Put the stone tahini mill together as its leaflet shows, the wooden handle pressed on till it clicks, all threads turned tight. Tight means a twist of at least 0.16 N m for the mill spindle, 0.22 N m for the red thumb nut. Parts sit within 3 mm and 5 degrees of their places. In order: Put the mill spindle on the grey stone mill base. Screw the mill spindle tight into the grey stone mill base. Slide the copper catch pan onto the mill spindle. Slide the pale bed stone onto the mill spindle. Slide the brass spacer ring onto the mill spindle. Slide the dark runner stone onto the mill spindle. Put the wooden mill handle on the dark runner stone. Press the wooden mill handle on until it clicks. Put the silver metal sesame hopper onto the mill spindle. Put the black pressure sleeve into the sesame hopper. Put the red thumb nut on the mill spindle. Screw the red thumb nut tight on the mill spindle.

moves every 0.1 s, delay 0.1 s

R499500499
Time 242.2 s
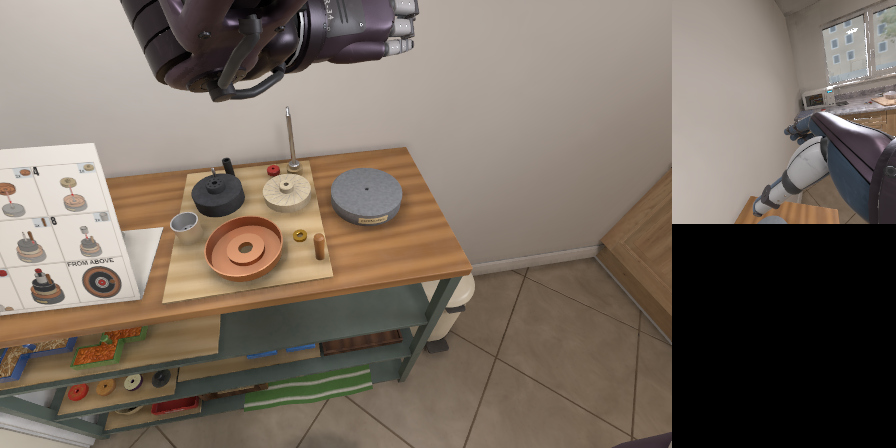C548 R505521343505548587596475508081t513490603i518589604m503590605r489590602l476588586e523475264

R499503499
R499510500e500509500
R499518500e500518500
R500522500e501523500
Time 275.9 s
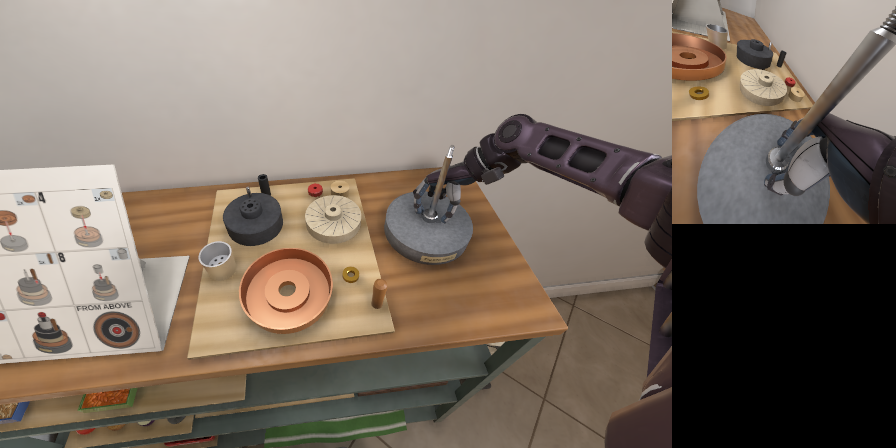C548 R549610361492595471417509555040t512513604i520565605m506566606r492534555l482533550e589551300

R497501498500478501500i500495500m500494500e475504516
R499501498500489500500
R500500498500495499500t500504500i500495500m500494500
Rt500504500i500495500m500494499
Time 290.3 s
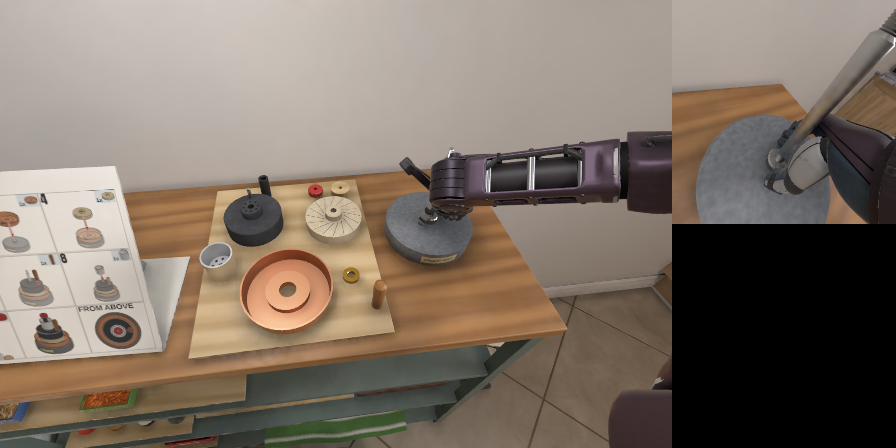C548 R549611360474596513565507576042t512513605i520565606m505569605r492534555l482533549e592540297

R500501502501450501500m500502501e525511475
R499501502500451501500m500501501
R499501502500457501500
R499501503501464501500
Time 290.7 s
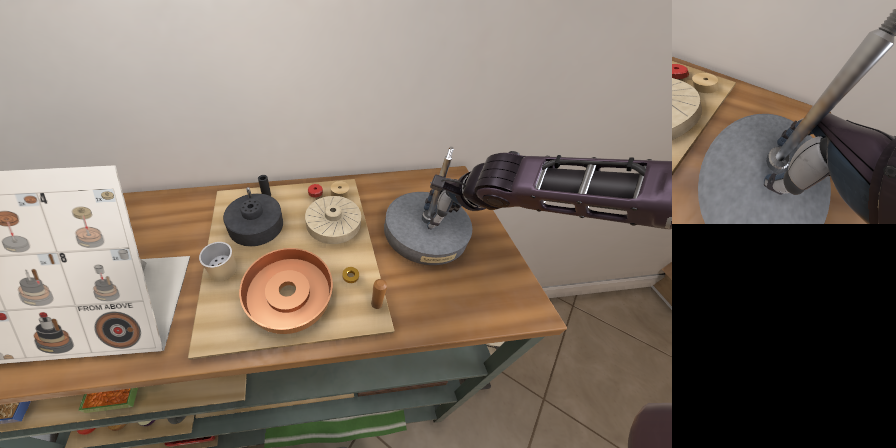C548 R549611360471596494504507600041t512513605i520565606m505568605r492534555l482533550e599541290

R499501502501467501500m500501502e500508501
R498500502500468501500
R498500501500470501500t500503500i500497500m501500502
R497500500500476501500t500505500i500494500m501495500
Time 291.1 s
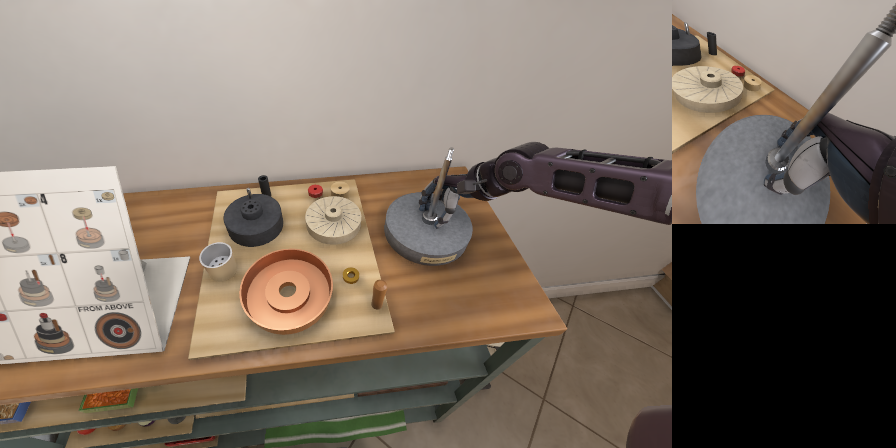C548 R549611360476596483460506592040t512514605i520565606m505567606r492534555l482533550e598545291

R497501499500486501500t500505500m500494500
R497501499500494500500t500505500i500494500m500494500
Rt500505500i500493500m500494500
Rt500505500i500494500m500494500
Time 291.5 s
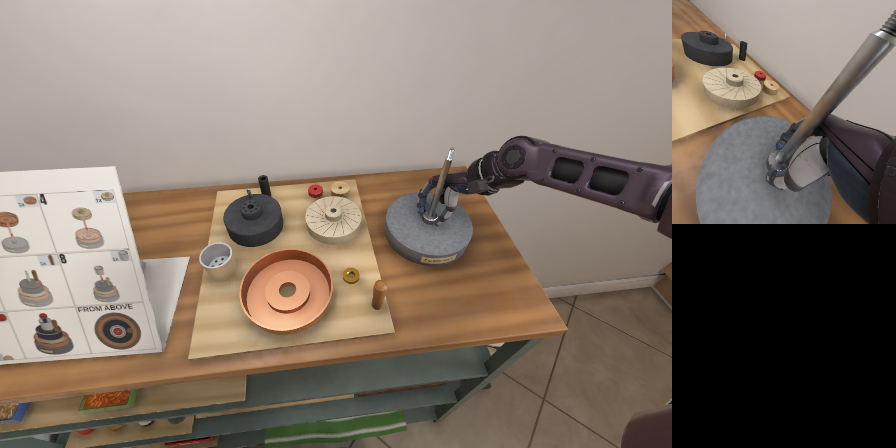C548 R549611360478596481448505585028t512519605i520558606m505561606r492534555l482533550e598548292

Rt500500499i500498499m500494499
Rt500503499i500496499m500498499
R499500499499503500500t501510497i499493498m500496498l500500499
R500500498499511500500t502518496i499490498m499493498r500500498l500500498
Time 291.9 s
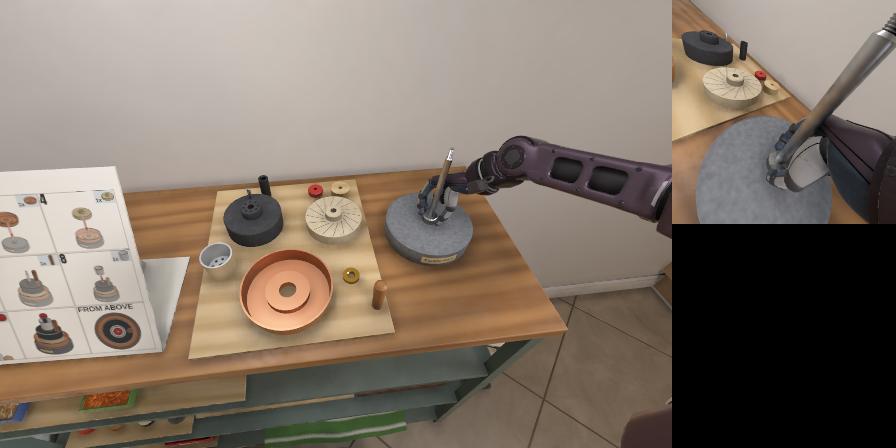C548 R549611360478595480450506586025t512520604i520556606m506558605r492534555l482533550e598548292

R500500498500519500500t503525492i498487496m499490496
R501500498500526500500r500500497l500500498
R500500497500531500500i498487496l501500498e505491494
R500500497499534500500t503522493m500490497r499500498e507504492
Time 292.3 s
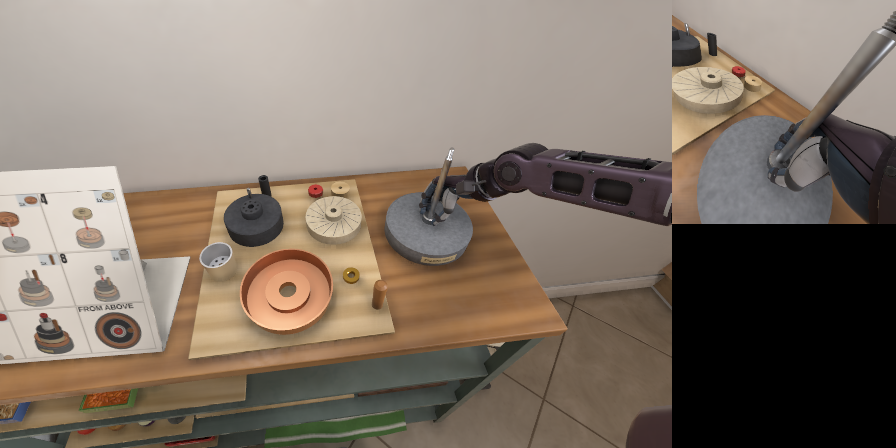C548 R549611360472595489481506598023t512522604i520556606m505558605r492534552l482533547e600543290

R500500497499537500500i498486496r499500498l500500498
R500500497500542499500
R499500498500544499500m499488496r500500498l500500498
R499500498500545500500
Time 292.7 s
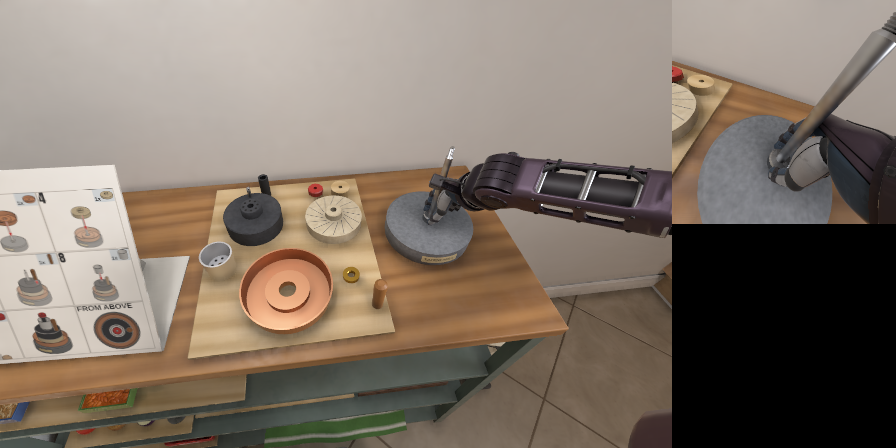C548 R549611360471596505536506593023t512522604i521556606m506558605r491534550l482533545e599546290

R499500498500544500500t504522493r500501498l500501498
R499500498500541500500e478499523
R499500497500535499500
R499500497500530499500
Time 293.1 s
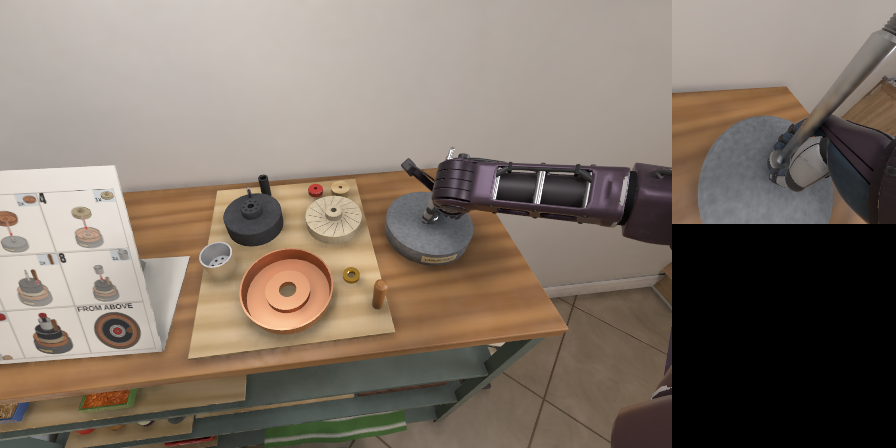C548 R549611360478595521580506559022t509522604i521555606m506558605r492535548l482534544e591547298

R499500497499528500500t508523493r500501499l500501499
R500500497499525500500e471469519
R500500497499515500500t511522493r500501499
hold
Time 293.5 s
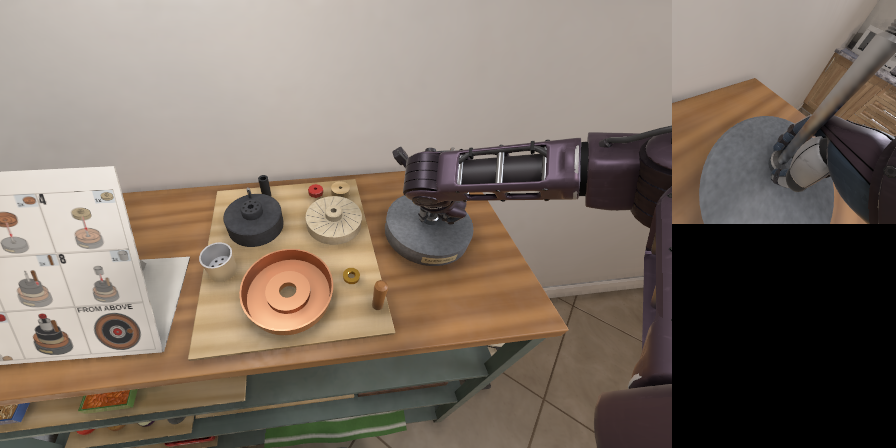C548 R549611360486595526595505531022t508522604i521553606m506559605r492536547l482535543e582539305

R501500496500502500500
Rt512523492
hold
hold
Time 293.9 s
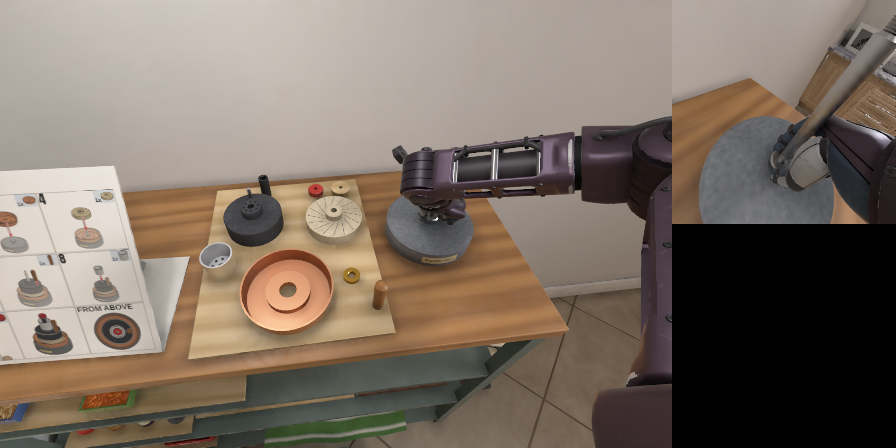C548 R549611360486595527595505530022t509522604i521554606m506559605r492536547l482535543e581539305

R500500497499505500500e494494503
R500500497499511500500t513523492i497488495e486489507
R500500497499514500500e483488508
R500500497499514501500e484490507
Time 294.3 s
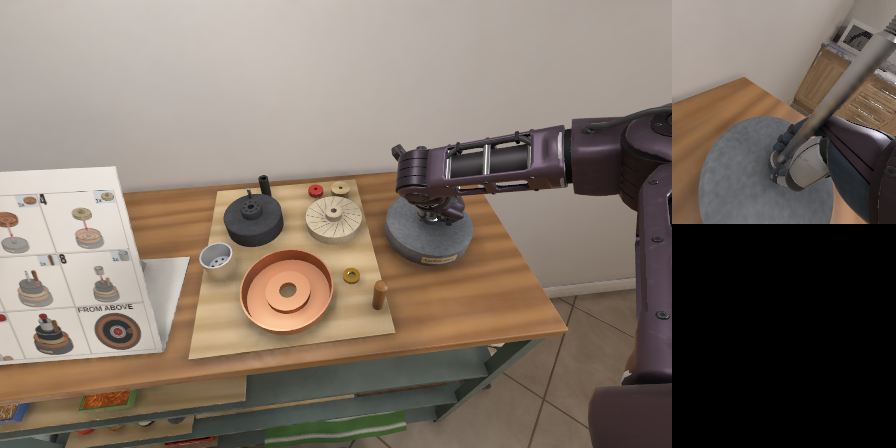C548 R549611360490596528598505519022t511522604i522553605m506559605r492536547l482535543e577536307

R500500496500510501500
R500500495500506500500t503521493
R498500494499503500500t492511495i498492497m499490496
Rt490505499
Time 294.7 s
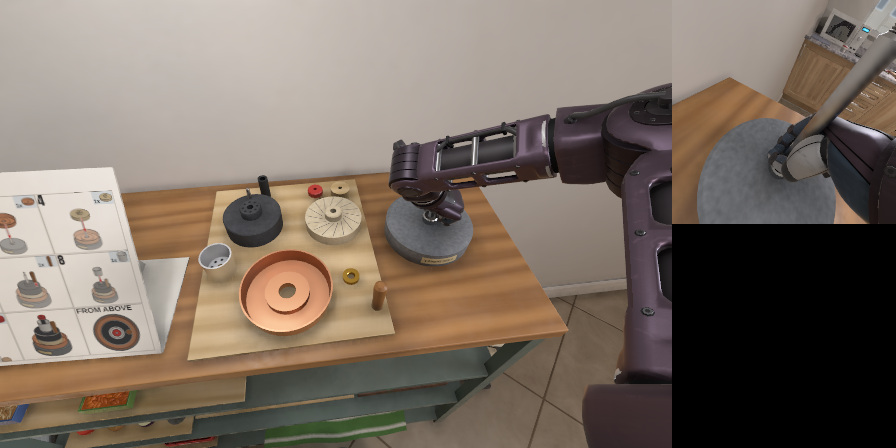C548 R549611360493595530599505509000t525540599i520549604m505555604r492536547l482535543e573535308

Rt491502500
Rt492504499i498491497m500489496
Ri498490497
Rt495502500i498494499m500493498e499497500
Rt499501500i500499499m500498499
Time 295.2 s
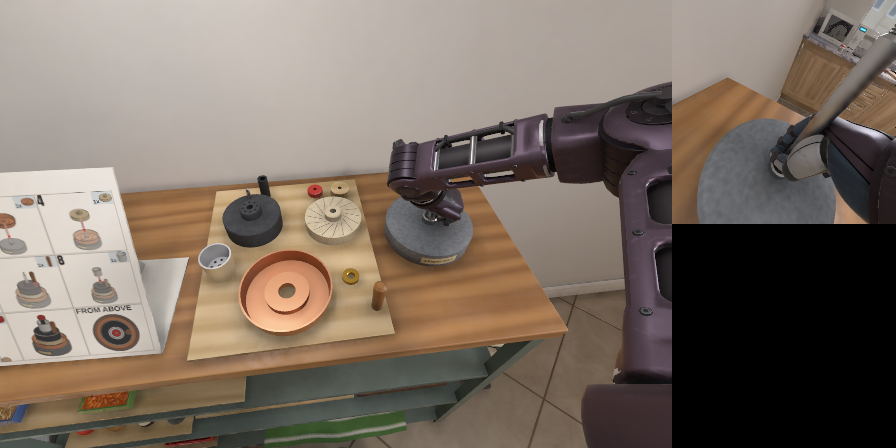C548 R549611360493595530600504509000t524540599i520549605m505555605r492536547l482535543e573534308

Rt500499500i500502499m499502499e497494500
Rt499496500i500504499m499504499
Rt497490502i500506500m499506500r500500501l500500501
Rt491477505i499512500m500511500l500499503
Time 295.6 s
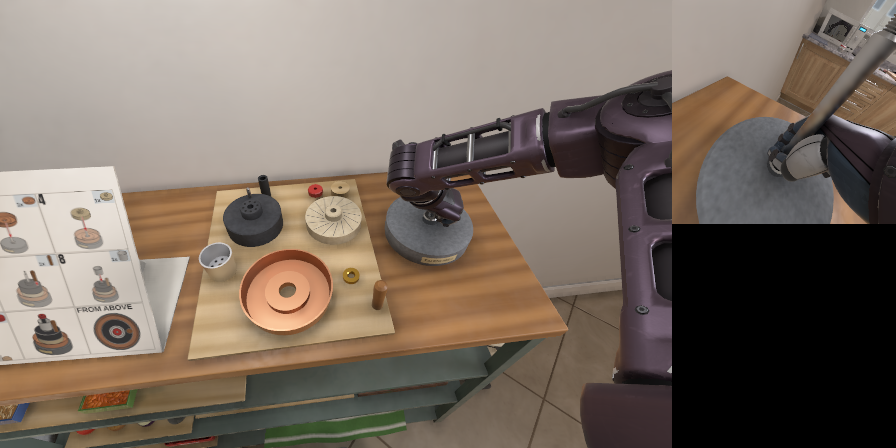C548 R549611360493595529600505509006t527539598i521555605m504559604r492536547l482535543e572533309

Rt486470506i499513500m501508501r500498505
R498501498t484468505i499508501m501503501r500499503l501498504
Rt484477500l500500503
Rt495496500i500499500m500498500r500500502
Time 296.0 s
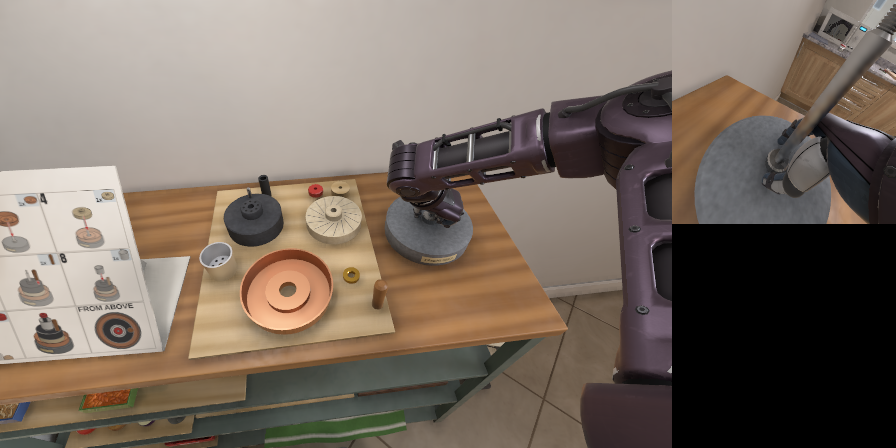C548 R549611360493596529599505509048t511506604i520567605m505566605r492534551l482533547e572533309

Rt501507500l500500501
Rt504510501i500499500m500498500l500500501
Rr500500502e498496500
Rl501500501
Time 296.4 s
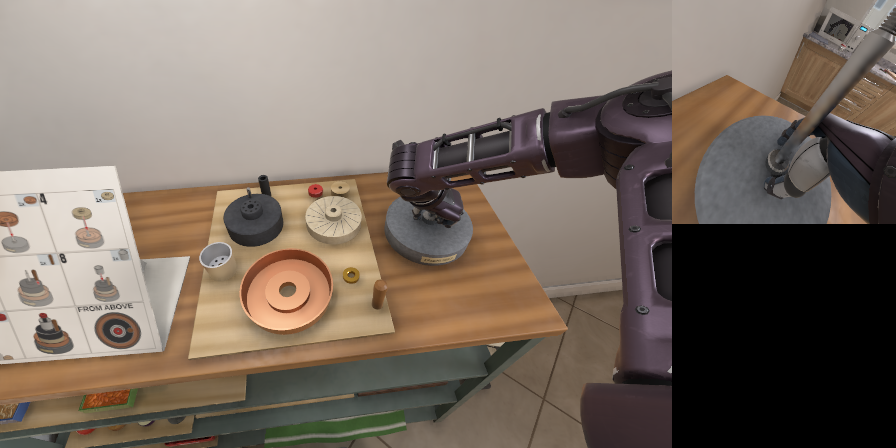C548 R549611360493596528599505509041t512512604i520565605m505565605r492534553l481534548e571532309

Rr500500502
Rl501499501
Rm500499501
hold
R499500500500493500500
R499501501500485500500t501502500i500497500m500496500
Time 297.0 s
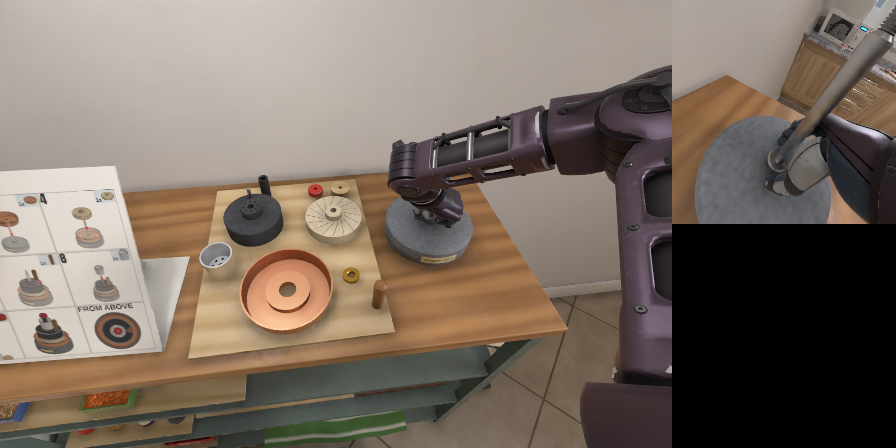C548 R549611360492596528599505510040t512513604i520565605m505565605r492534555l482533550e572531309

R499502500500485500500t501505500i500495500m500494500
Ri500495500
R499501500t500504500i500495500m500495500
Rt500504500i500495500m500495500
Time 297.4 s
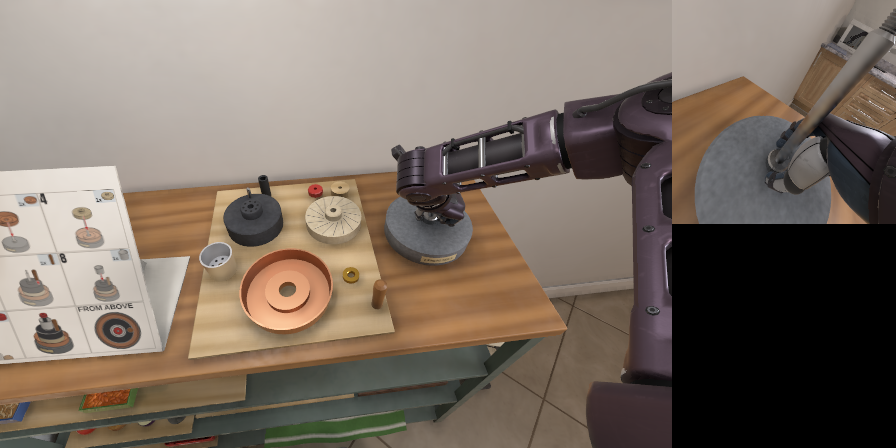C548 R549611360488596527597505525031t513517604i520560605m505561605r492534555l482533550e574531308

R498501500t500504500i500495500m500495500
Rt500504500i500494500m500500501
Rt500502500i500498500m500499500
Rt501510497i499495498m500495498r500500499l500500499
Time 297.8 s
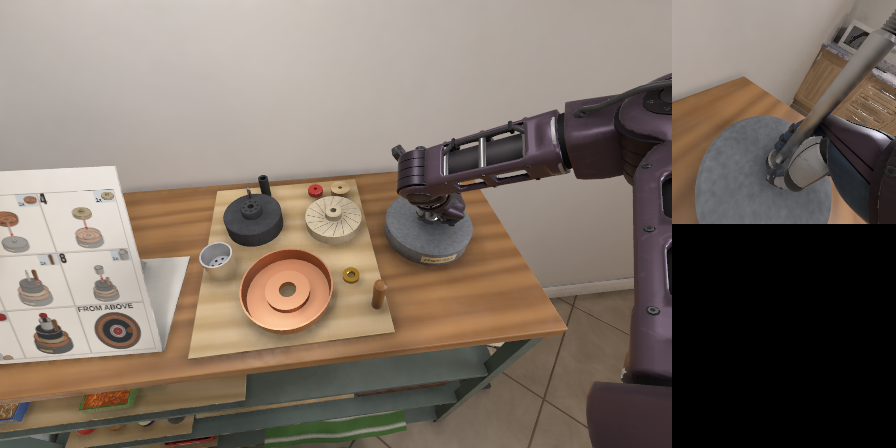C548 R549611360488596527597505525026t513519605i521557606m506558605r492534555l482533550e574531308

Rt501518495i498491497m499491497r500500497l500500498
Rt502522493i498489496m499489496
Rt502520494l501500498
Rt502521493i498488496m500489496r500500498l501501498
Rr500500498
Rm500489497r500500498l500500498
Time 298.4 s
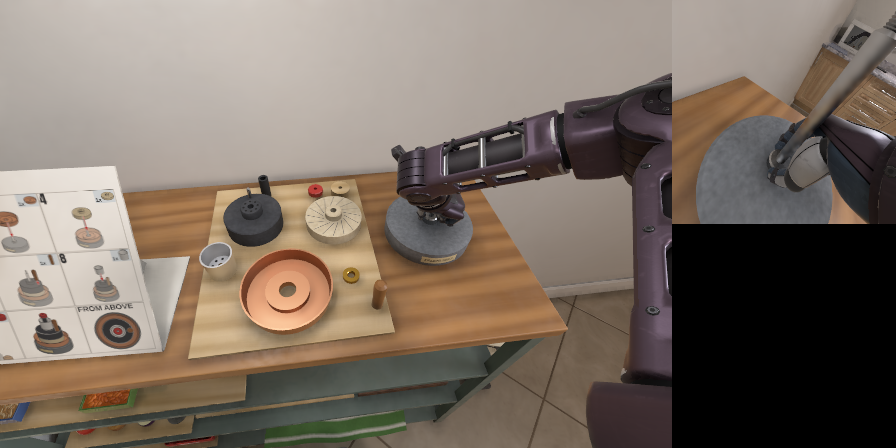C548 R549611360488596527597505525023t513521604i520556605m505557604r492534551l483534546e574531308

hold
R499500499500502500500r500500498l500500498
R499500499500507500500
R498500499500512500500
R498501499500514500500r500501498l500501499
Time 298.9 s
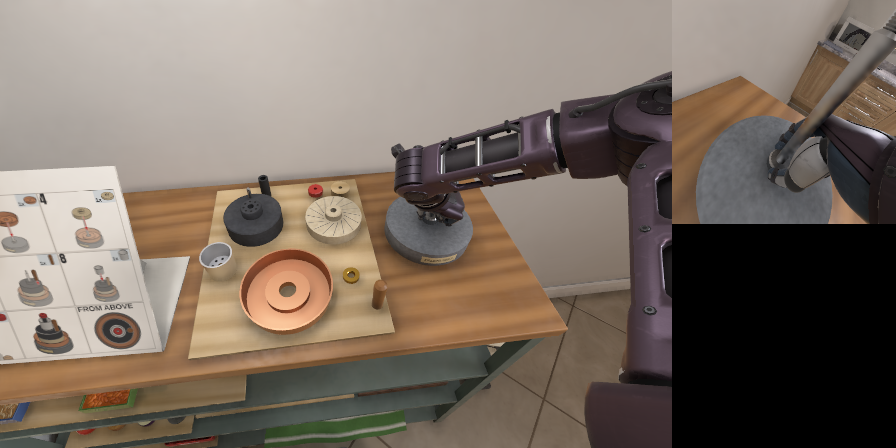C548 R549611360491596528599505517023t511521604i520556605m506558605r492534549l482533544e573532309

R499501499500514500500
R499501498500513500500t506520494m499488496l500501499e489501505
R499501498500511500500
R499501498500507500500t509521494r499501499l500501499
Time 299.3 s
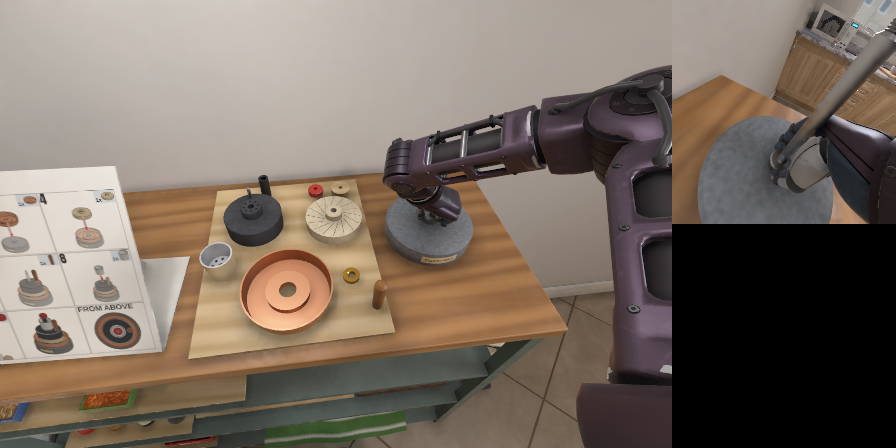C548 R549611360496596529600505500023t508522604i520555605m506558605r492535547l482535543e569532310

R499501497500504500500
hold
hold
Rt506514496i499494498m499491497
Rt501503500i500499500m500498500e497498501
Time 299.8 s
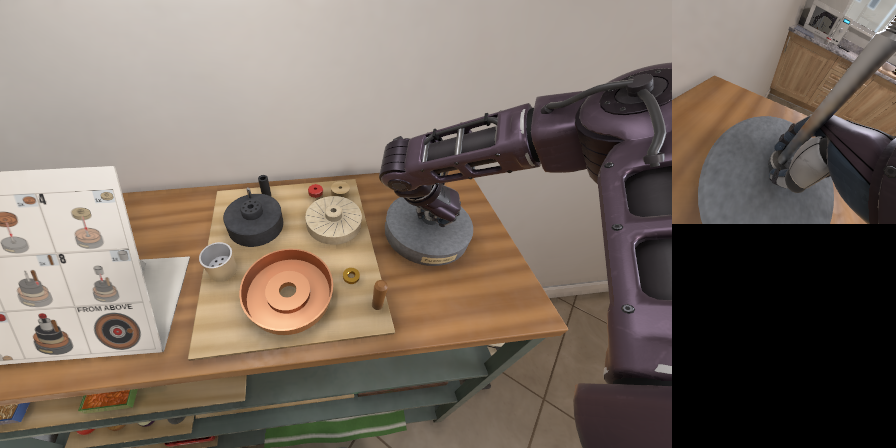C548 R549611360497596529600504497023t510521604i520555605m506558605r491536547l482535542e568532310

Rt500498500i500502500m500501500
Rt499496500i500504500m500504500
Rt500494500i499507500m500507500r500500501l500500501
Rt501493500i499509500m499508500r500498503l500499503
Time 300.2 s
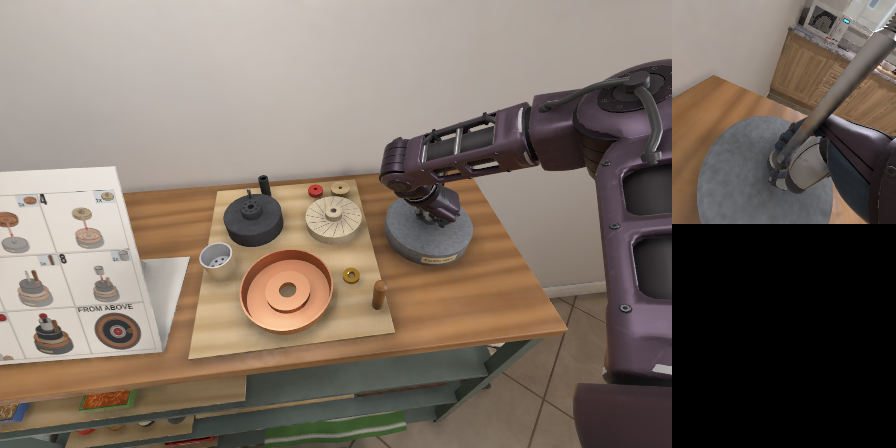C548 R549612360497596529600505497030t509518604i520559605m507561604r491536547l482535543e567532311

Rt502495500m499509501r500500504l501497504
Rt502498500i500503500m498508501r500499503l500499503
Rt502500500m498507501r500499505l501498503e498497500
Rm498507501r500499504
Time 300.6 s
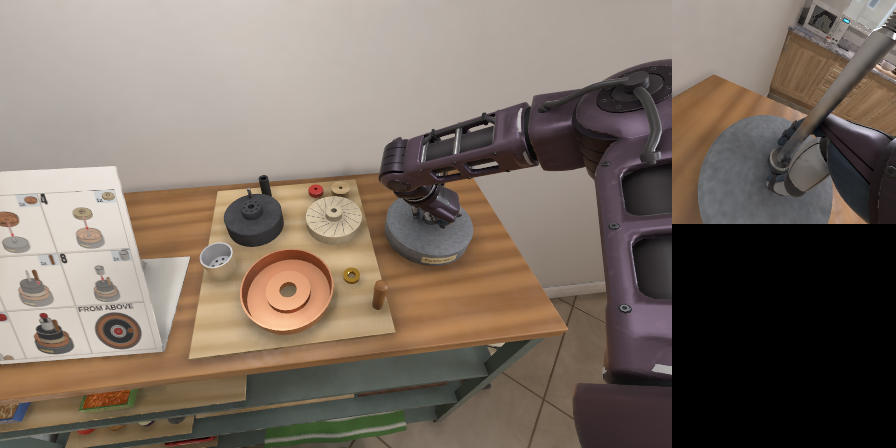C548 R549611360497596529600505496040t512513604i520566605m506565604r491534551l482533547e567531311

Rm498507501r500500504l501499502e497496500
Rm498506502r500500502
Rl500500501
Rr500500501l500500501
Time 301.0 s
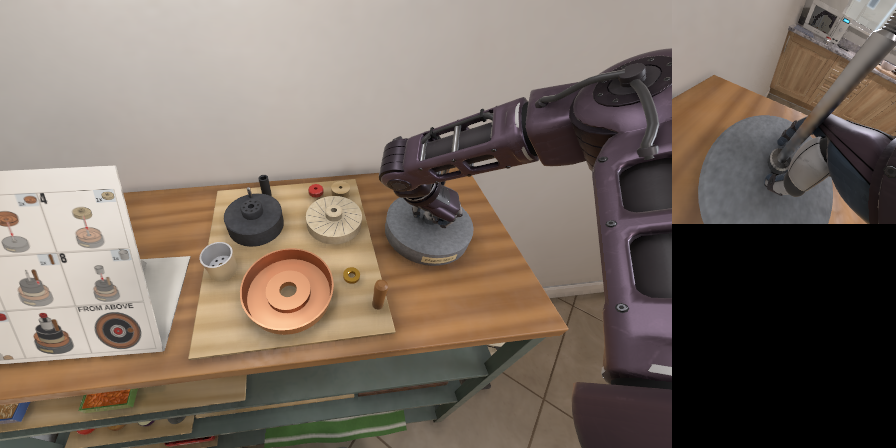C548 R549611360497596529600505496040t512513604i520565605m505566605r491534555l482532549e566530311

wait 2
R500499498l500501501e500498500
R500493498e500493500
R500485499e501486500
R500478499m501497500e501479500
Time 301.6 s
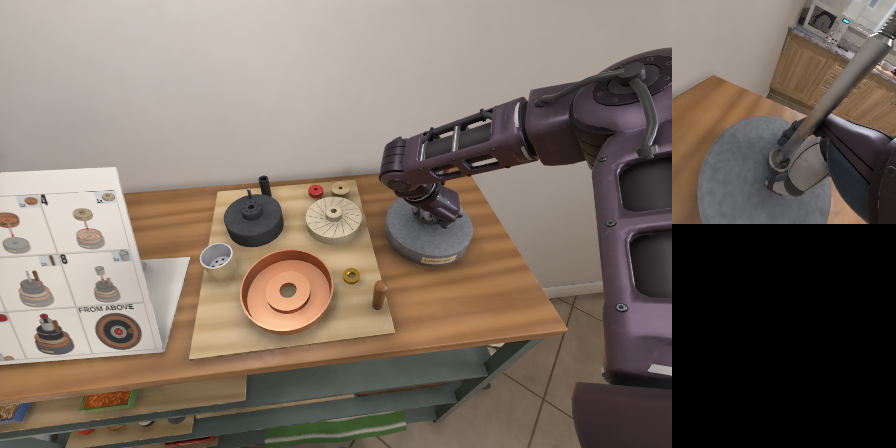C548 R549611360497596529600505496042t512513604i520565605m504571606r491534556l482533550e566529311

R499472499m501495499e501474499
R499471499m501494499e502474499
R499474499e501476499
R499478499e501479500
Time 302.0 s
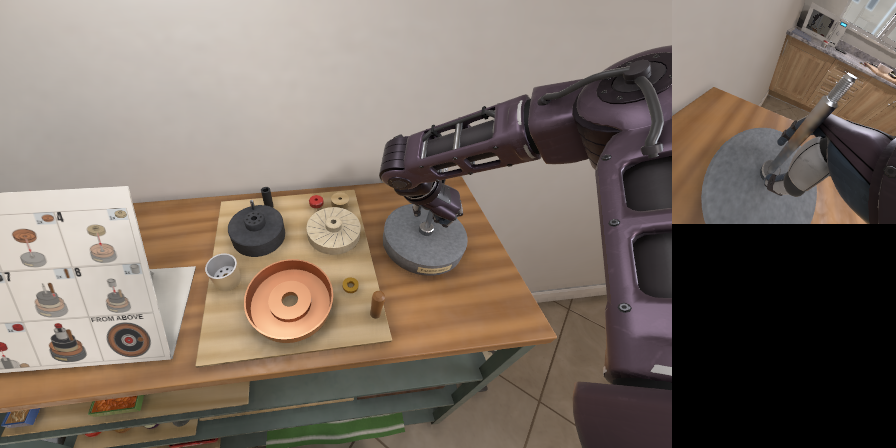C548 R549610360497596529600505496040t512513604i520565605m505566605r491534556l482533550e566528311

R499477499e500478500
R499476499e501477500
R499477499e500477500
R499477499e500478500
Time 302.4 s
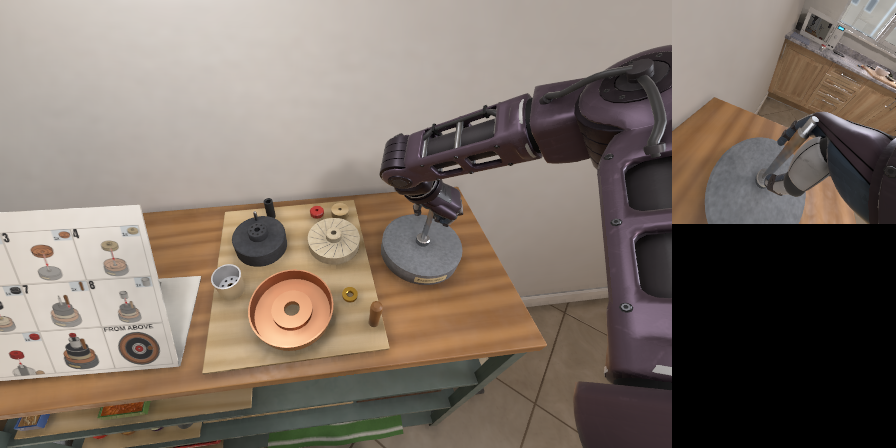C548 R549610360497596529600505496039t512513604i520565605m505565605r491534556l482533550e566528311

R499478499e500479500
R499479499e500480500
R499481499e500481500
R499483499e500482501
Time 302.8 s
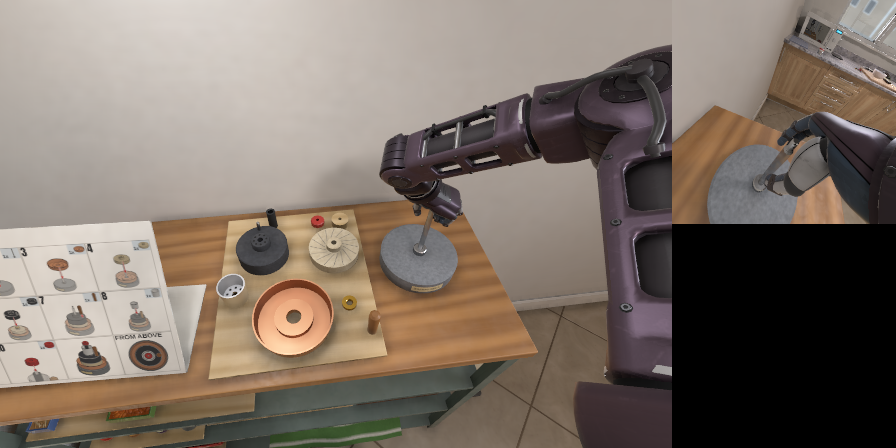C548 R549610360497596529600505496039t512513604i520565605m505565605r491534556l482533550e566528311

R499490499e499488501
R499496499
hold
hold
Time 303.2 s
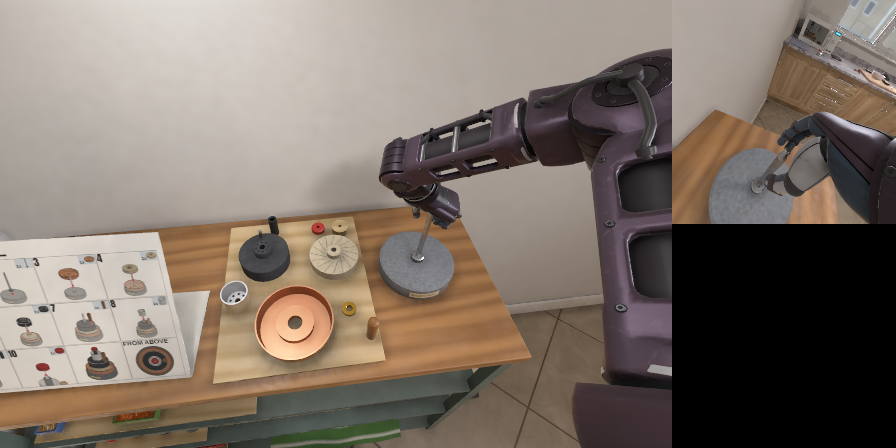C548 R549611360497596529600505496039t512513604i520565605m505565605r491534556l482533550e566530311

hold
hold
R499496487
R498491478500499500500t500494500i500506500m500506500
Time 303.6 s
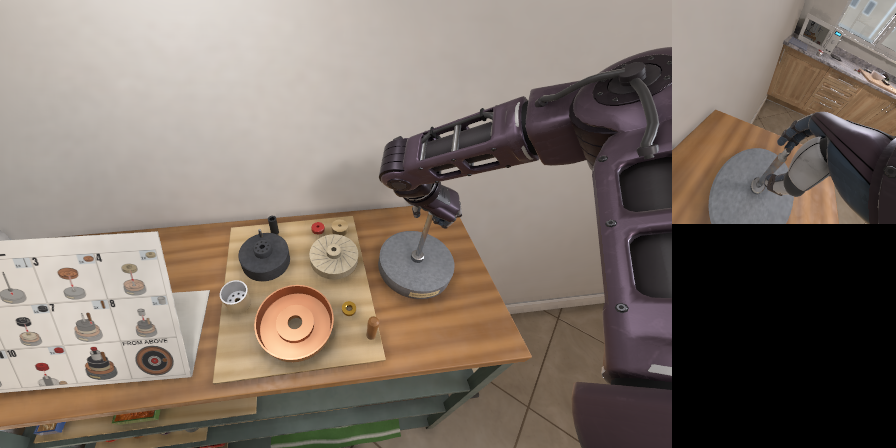C548 R549611359497596529600505496039t512513604i520565605m505565605r491534556l482533550e567529310

R498479478501494497500t500482500i500518500m500518500
R498467485501489494500t500477499i500521500m500524500e505471489
R498459493501485493500e500464487
R496458497502483492500i500508499e500465486
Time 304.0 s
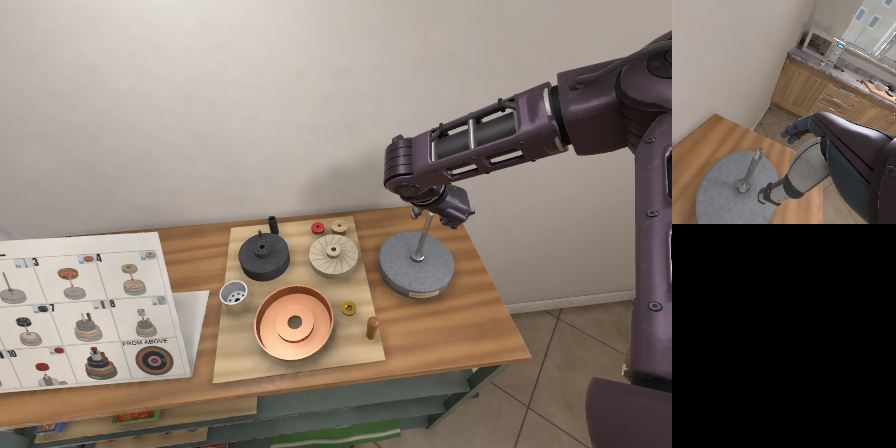C548 R548599353498595530600499510081t512493604i520586605m505587606r491534556l482533550e569519306

R494465498502483493500i500503499e502472486
R491475498502483494500
R486489498502482496500
R481501497501481497500
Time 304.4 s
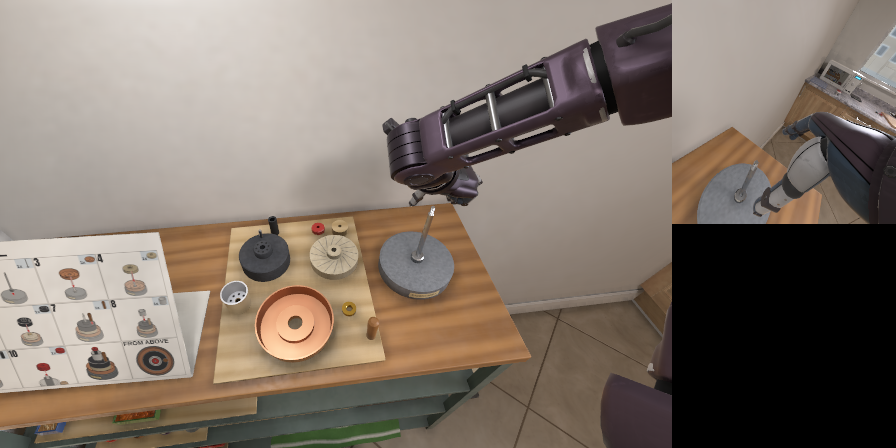C548 R545589352498594533593490534081t512490603i520587605m505590605r491534556l482533550e569511302

R476514497501481498500
R472523497501482499500
R470529497500481500500
R469532497499481500500e494526514
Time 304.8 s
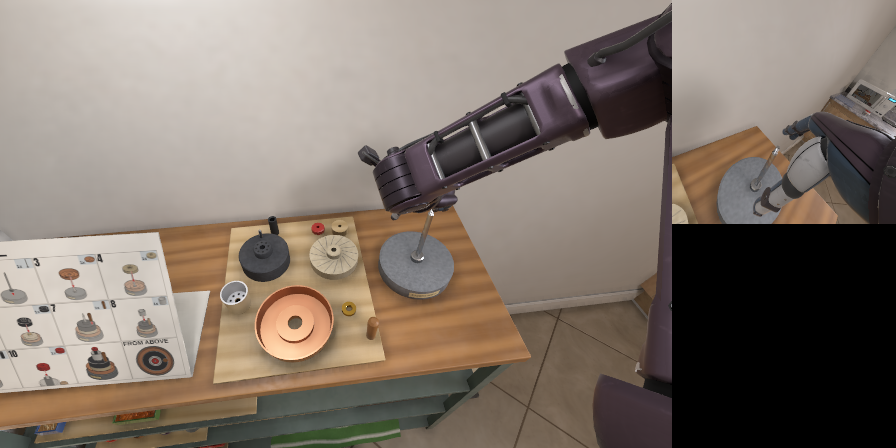C548 R534597351492594532581487558081t512490603i520587605m505590605r491534556l482533550e566515306

R468533497499480501500e499534514
R468533497500480501500e501538513
R469532497500480501500e504541510
R469533497500481500500e504544508
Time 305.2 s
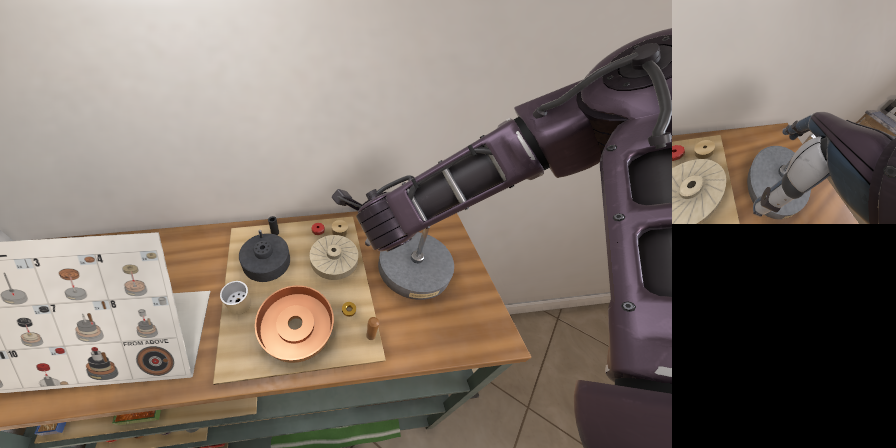C548 R521611350483595527561489578081t512490603i520588605m505590605r491534556l482533550e565530311

R469533497500481500500e503545506
R469532497500480500500e500542504
R469531494500480501500
R470529491500480501500e500539499
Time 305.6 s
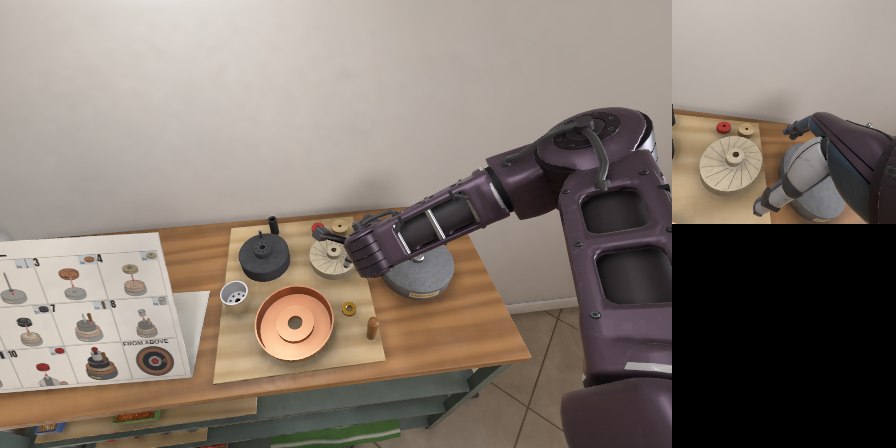C548 R508625348476595521537489592081t512490603i520588605m505590605r491534556l482533550e564546313

R470526487499481500500e503537497
R473524483498481500500e501533496
R473521477498481500500
R474518472498481499500
